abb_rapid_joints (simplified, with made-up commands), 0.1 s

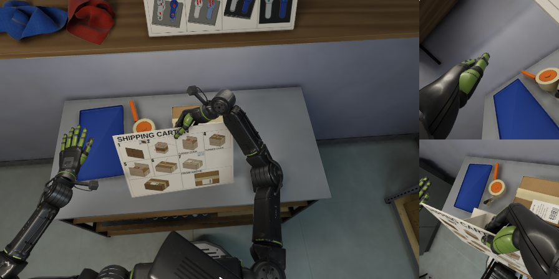R joints 84 12 -43 66 91 -96 65, 517 34 373, -58 62 -52, 79 28 -55, 0, tips 16 39 124, 21 52 126, 4 51 124, -13 49 122, -27 49 110. L joints 127 92 -121 123 45 -42 52, 503 389 272, 50 0 -86, -86 0 -50, 28, tips 56 -104 74, 26 -140 101, 4 -153 102, -17 -145 97, -40 -124 84. Torso joints 457. Base. Camera 67 -50 1237, 44 -3 -90, -6 -100 1
T_ROB_R: MoveAbsJ [84.4,12.4,-42.7,66.3,91.3,-96.0,64.8], v10, fine, tool0;
T_ROB_R: g_MoveTo 0.0;
T_ROB_R: Set_thumb [15.6,39.3,123.9];
T_ROB_R: Set_index [21.0,52.1,125.8];
T_ROB_R: Set_middle [4.2,51.4,124.4];
T_ROB_R: Set_ring [-12.5,49.0,122.1];
T_ROB_R: Set_little [-27.1,48.9,109.5];
T_ROB_L: MoveAbsJ [126.6,91.6,-121.0,123.0,45.3,-41.8,52.0], v10, fine, tool0;
T_ROB_L: g_MoveTo 28.1;
T_ROB_L: Set_thumb [55.5,-103.7,74.4];
T_ROB_L: Set_index [26.3,-140.4,100.9];
T_ROB_L: Set_middle [4.1,-153.3,101.8];
T_ROB_L: Set_ring [-17.4,-144.8,97.4];
T_ROB_L: Set_little [-39.7,-123.8,84.4];
Set_torso [457.4];
Set_base [0.0,0.0,0.0];

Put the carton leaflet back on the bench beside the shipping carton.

T_ROB_R: MoveAbsJ [84.5,12.8,-43.0,66.6,91.8,-95.7,65.2], v20, fine, tool0;
T_ROB_R: Set_thumb [19.5,72.2,106.4];
T_ROB_R: Set_index [19.0,30.8,115.3];
T_ROB_R: Set_middle [4.5,46.1,122.0];
T_ROB_R: Set_ring [-11.1,42.1,118.7];
T_ROB_R: Set_little [-27.0,48.8,109.5];
T_ROB_L: MoveAbsJ [126.7,91.5,-121.0,123.1,45.2,-41.9,52.2], v10, fine, tool0;
T_ROB_L: g_MoveTo 28.3;
T_ROB_L: Set_thumb [55.5,-103.7,74.6];
T_ROB_L: Set_index [26.6,-143.5,96.7];
T_ROB_L: Set_middle [3.8,-153.0,101.8];
T_ROB_L: Set_ring [-17.5,-145.1,96.9];
T_ROB_L: Set_little [-39.9,-125.0,83.4];
Set_base [0.0,0.1,0.0];
